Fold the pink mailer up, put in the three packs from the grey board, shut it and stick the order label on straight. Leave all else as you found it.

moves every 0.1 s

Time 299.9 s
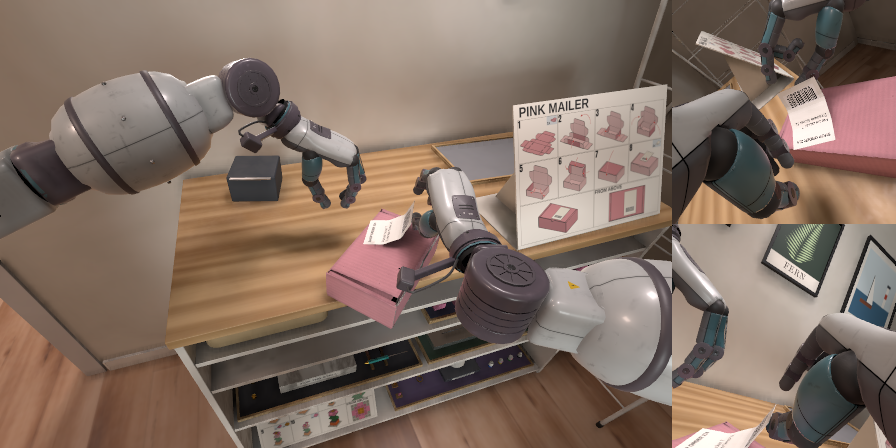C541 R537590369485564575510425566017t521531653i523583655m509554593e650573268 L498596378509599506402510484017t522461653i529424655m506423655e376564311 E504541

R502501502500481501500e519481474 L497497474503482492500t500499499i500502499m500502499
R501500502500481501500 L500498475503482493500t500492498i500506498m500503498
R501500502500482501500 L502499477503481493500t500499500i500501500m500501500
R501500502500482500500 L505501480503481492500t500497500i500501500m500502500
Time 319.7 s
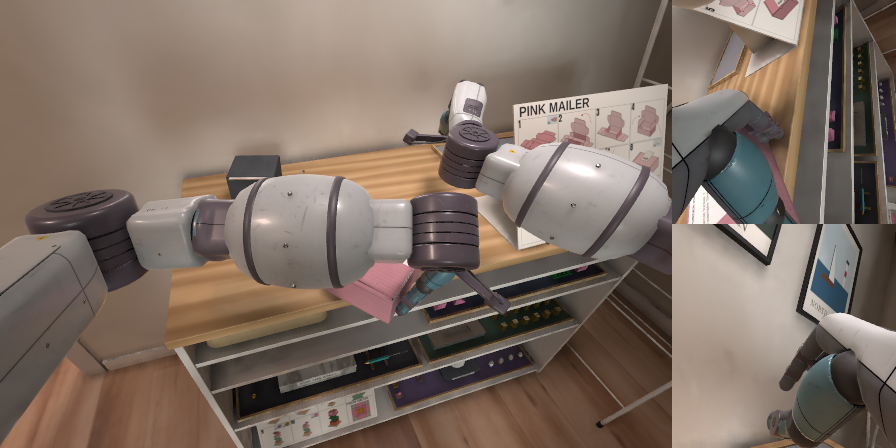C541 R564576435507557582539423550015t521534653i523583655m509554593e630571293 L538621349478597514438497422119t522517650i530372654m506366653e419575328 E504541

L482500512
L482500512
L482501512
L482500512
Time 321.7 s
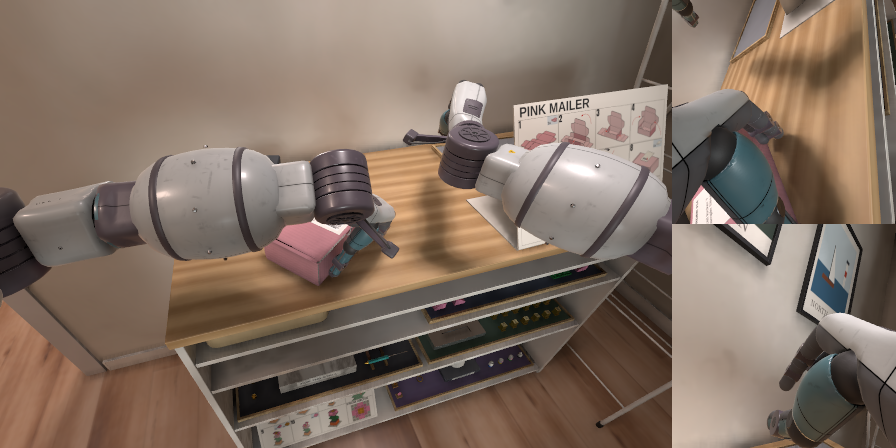C541 R564576435507557582539423550015t521534653i523583655m509554593e630571293 L510619368478597514438497422119t522517650i530372654m505367653e392569320 E504541

L503459499m501500500e502477507
L498458502499500498500t500498501i500502501m501502501e496478503
L488466512496498493500t500495502i500505500m500505501e485487495
L479477521492497488500t500492503i500508500m500508501e474496487
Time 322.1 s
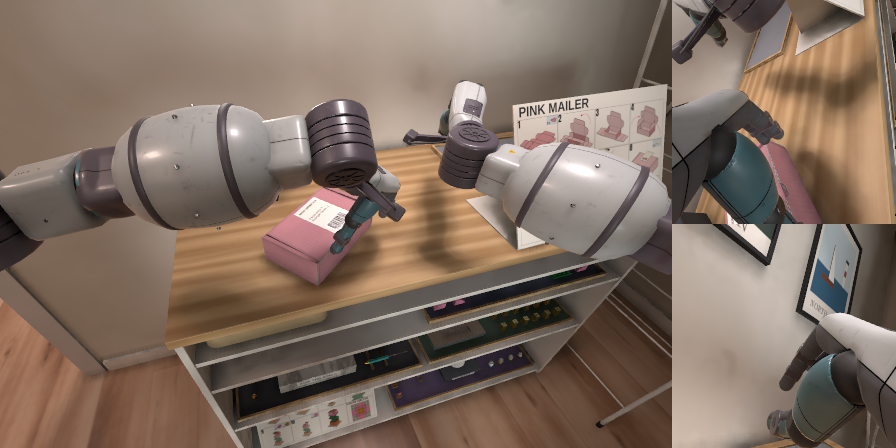C541 R564576435507556582539423550015t521534653i523583655m509554593e630571293 L511603368480597514438498422119t521516651i530373655m506368654e390561321 E504541

L472487527490496485500t500490502i500509500m500510501e469503482
L473489526491496485500t500490501i500509500m500511500
L482494517494497490500t500490500i500510500m500511500
Lt500491500i500511500m500511500
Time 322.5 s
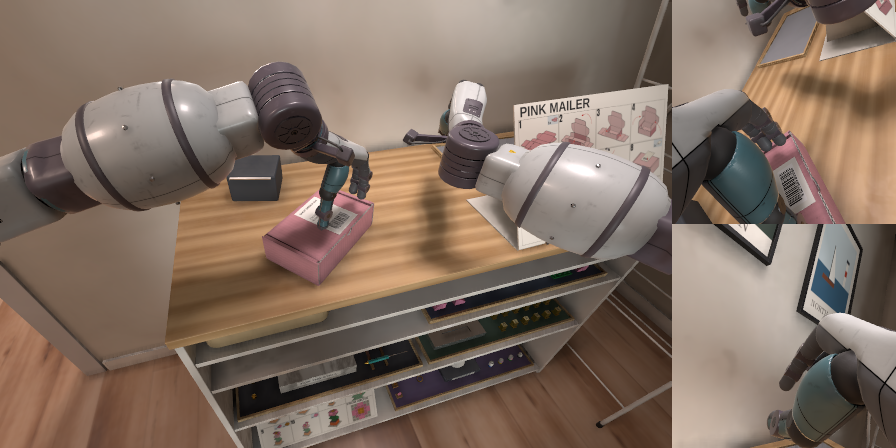C541 R564576435507557582539423550015t521534653i523583655m509554593e631571293 L501597377499600500442500419097t522502653i530387655m506382654e380562315 E504541

Lt500490500i500511500m500511500
Lt500489500i500511500m500511500
Lt500489500i500511500m500511500
Lt500489500i500511500m500511500
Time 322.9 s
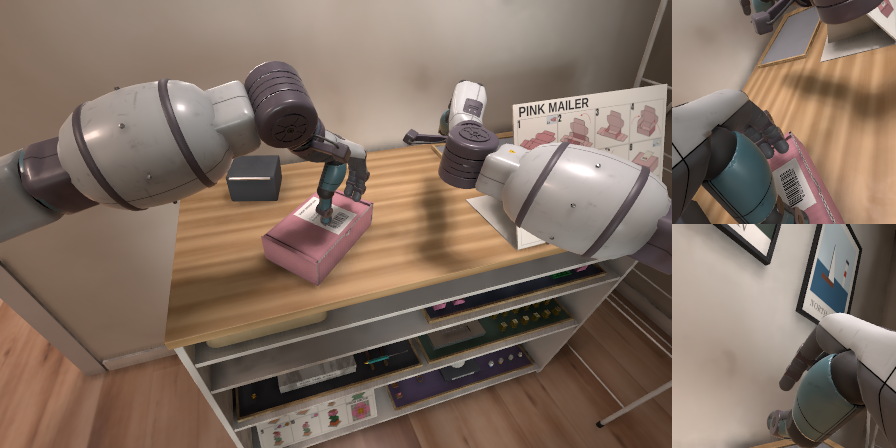C541 R564576435507557582539423550015t521534653i523583655m509554593e630571293 L501597377500600500442500418070t522490653i530401655m506396654e380562314 E504541

Lt500489500i500511500m500511500
L500501500t500490500i500505500m500511500
Lt500490500i500505500m500510500
Lt500490500i500503500m500505500
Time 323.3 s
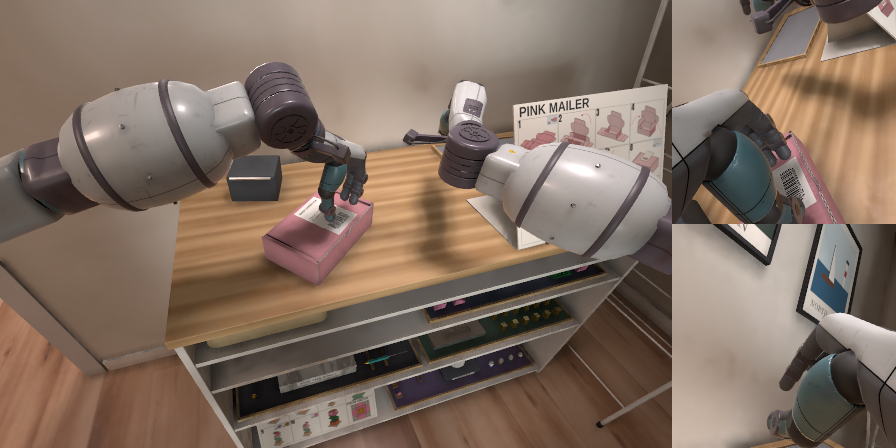C541 R564576435507557582539423550015t521534653i523583655m509554593e630571293 L501597377500600500442500418049t521479653i529410655m506408654e380562314 E504541

Lt500501500i500502500m499500500
Lt500494499i500507499m500503500
Lt500499500i500501500m500501500
L500505504500498500500t500498500i500501500
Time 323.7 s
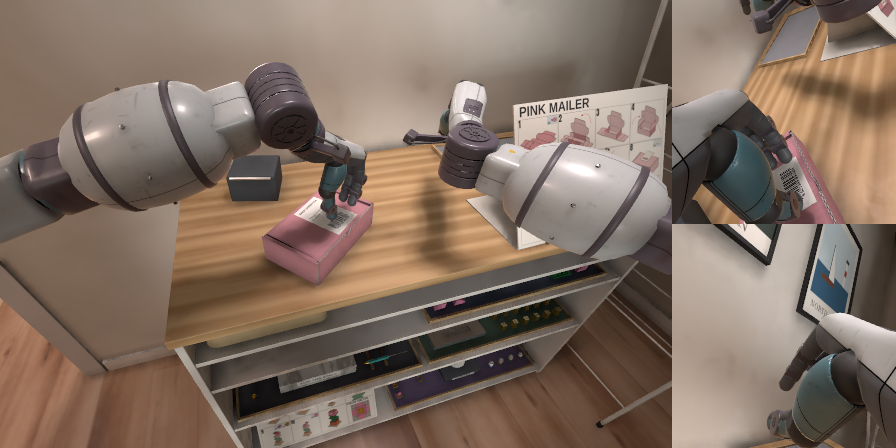C541 R564576435507557582539423550015t521534653i523583655m509554593e630571293 L501597377500600500442500418036t522471653i529416654m506413654e380562314 E504541

L500515511500495500500t500491499i500504499m500503499
L501523514500494500500t500499500i500498500m500501500
L501523511500495500500
L501519505
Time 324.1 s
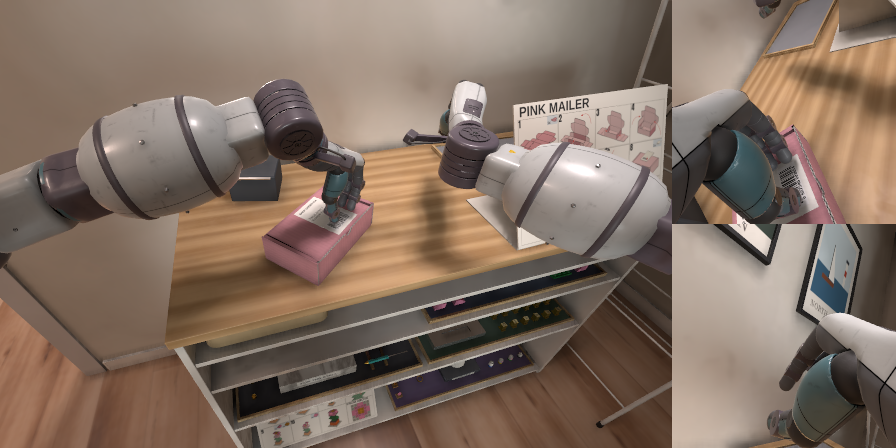C541 R564576435507557582539423550015t521534653i523583655m509554593e630571293 L501605381500600500448500415034t521469653i529415654m506414654e382566315 E504541

L500515501
L500513500
L500513500e498503498
L500516500
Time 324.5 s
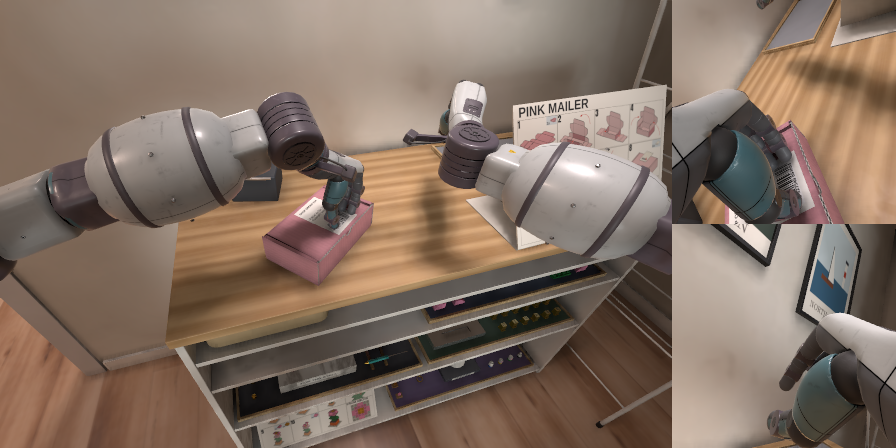C541 R564576435507556582539423550015t521534653i523583655m509554593e630571294 L501608383500600500448500414036t521470653i529414654m506414654e382568315 E504541

Lm500499501
hold
Lt500497500i500502500m500501500
Lt501493499i500504499m500502500
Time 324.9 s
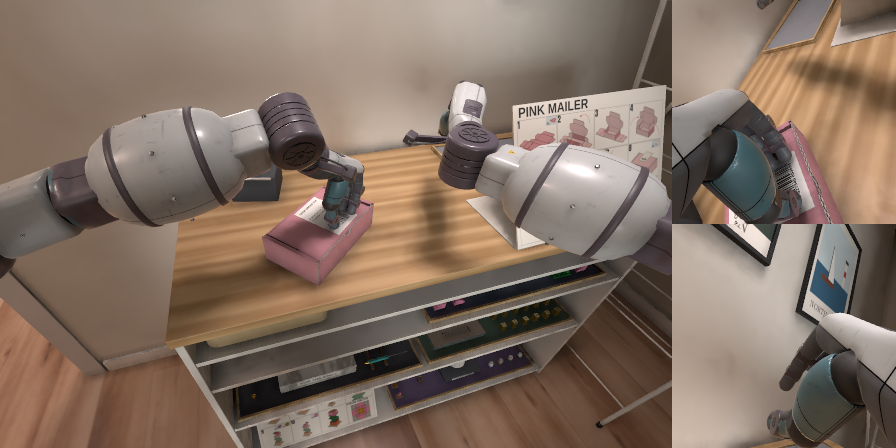C541 R564576435507556582539423550015t521534653i523583655m509554593e630571294 L501608383500600500448500414036t521470653i529414654m506415654e382567316 E504541

hold
hold
L499505501
L499494500t501495499m500501500
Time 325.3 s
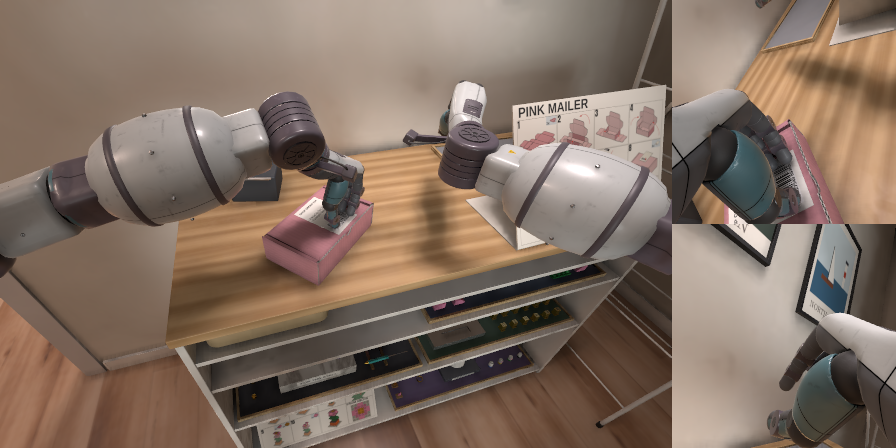C541 R564576435507556582539423550015t521534653i523583655m509554593e630571294 L501608382499600500448499415029t522466652i529418653m506416654e382567315 E504541

L496483497501499500500t501500501i500497501m500498501
L491474489t500509501i500492501m500493501
L481473474501497501500t500513501i501489501m500490501e480485490
L472476462501496502500e470485483
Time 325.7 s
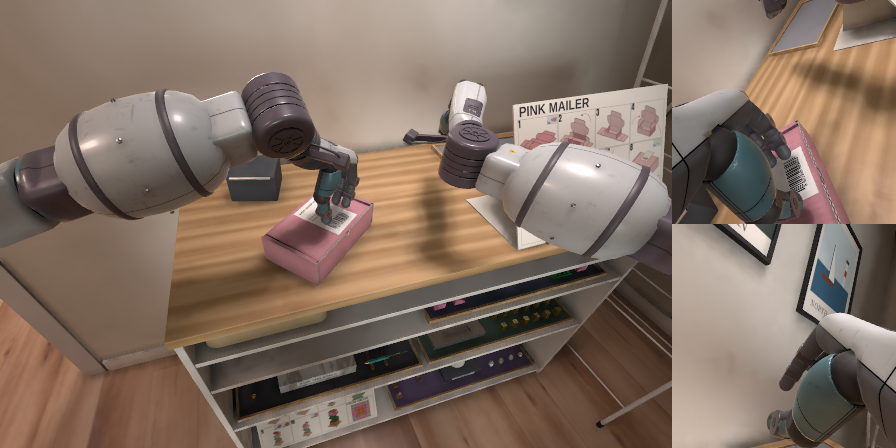C541 R564576435507556582539423550015t521534653i523583655m509554593e630571293 L496599375498600501451500413046t522474653i530409654m506408655e378563313 E504541

L466479457502495502500e467486478
L465480456502495502500e465487475
L466480456501495503500e468485476
L466480455500496503500e470485475
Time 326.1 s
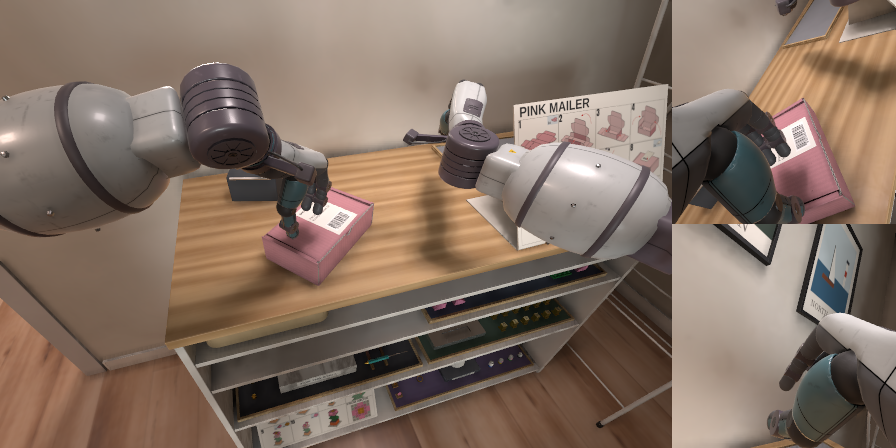C541 R564576435507557582539423550015t521534653i523583655m509554593e630571293 L483591358496600504456502410051t522478653i530406655m506406655e365558303 E504541

L467479455500496503500e470485474
L468480458501496503500e473485474
L479487473500497502500
L491495489
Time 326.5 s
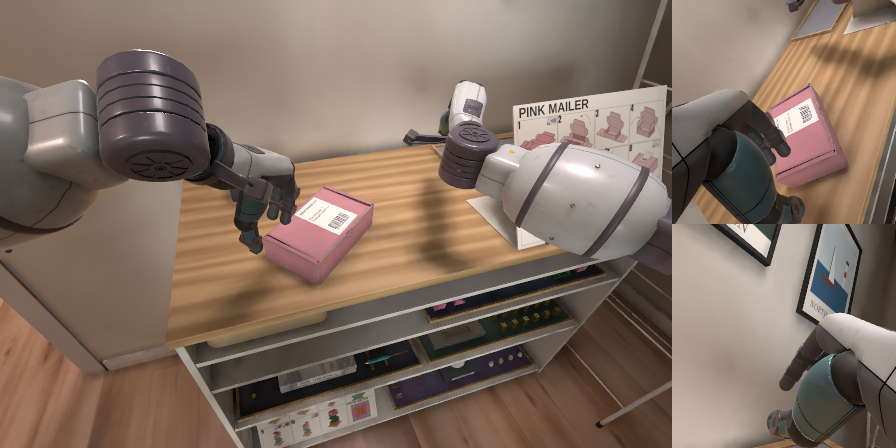C541 R564576435507556582539423550015t521534653i523583655m509554593e631571294 L472584345493600506460503408051t522478653i530406655m506406655e355553294 E504541

hold
hold
hold
hold
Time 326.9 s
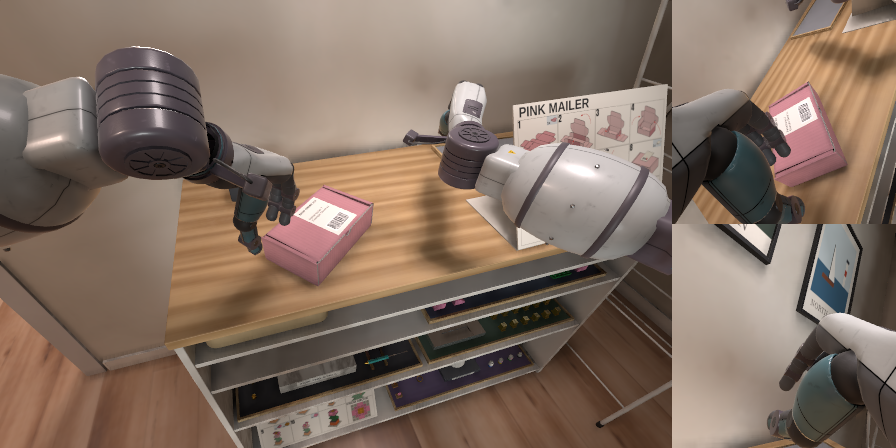C541 R564577435507557582539423550015t521534653i523583655m509554593e630571293 L472585344493600504460501408051t522478653i530406655m506406655e354553294 E504541

hold
L500499499
hold
hold
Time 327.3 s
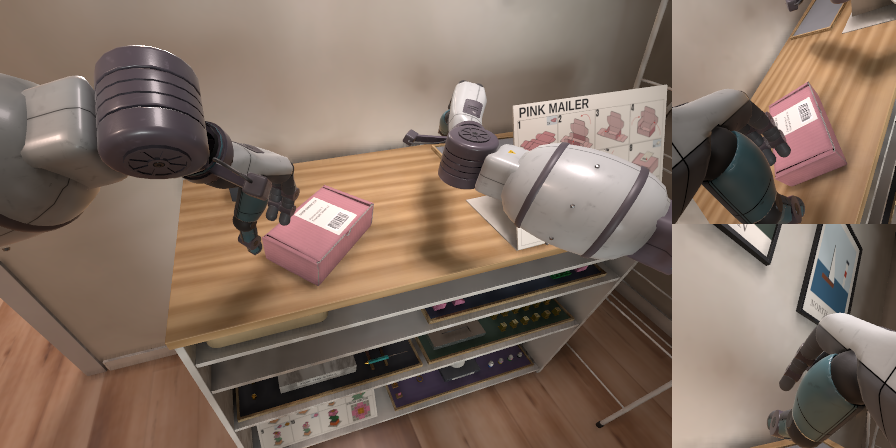C541 R564577435507557582539423550015t521534653i523583655m509554593e630571293 L472584344493600504460501408051t522478653i530406655m506406655e354553294 E504541

hold
hold
hold
hold
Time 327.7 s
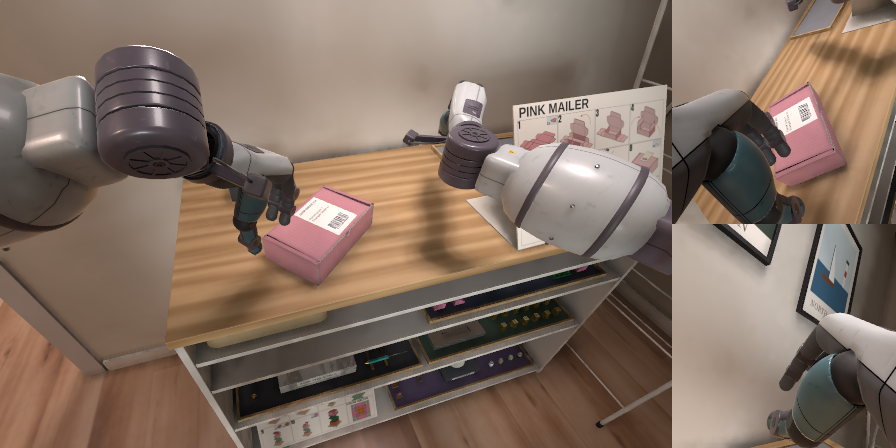C541 R564577435507557582539423550015t521534653i523583655m509554593e630571293 L472584344493600504460501408051t522478653i530406655m506406655e354553294 E504541

hold
hold
hold
hold
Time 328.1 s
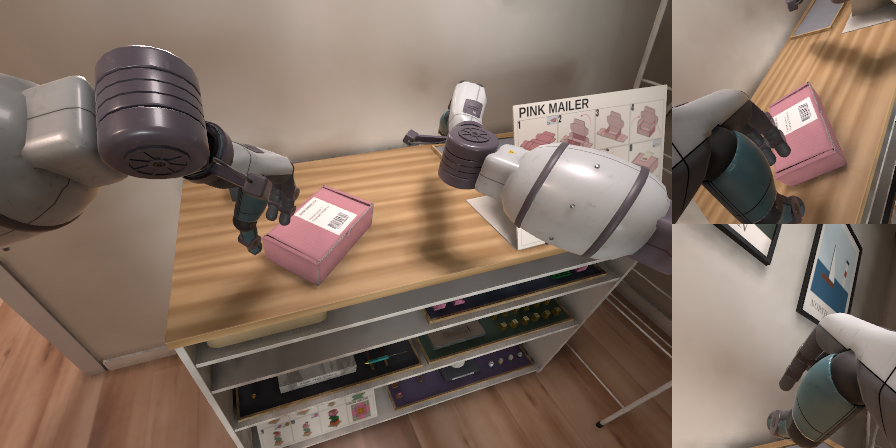C541 R564577435507557582539423550015t521534653i523583655m509554593e630571293 L472584344493600504460501408051t522478653i530406655m506406655e354553294 E504541

done
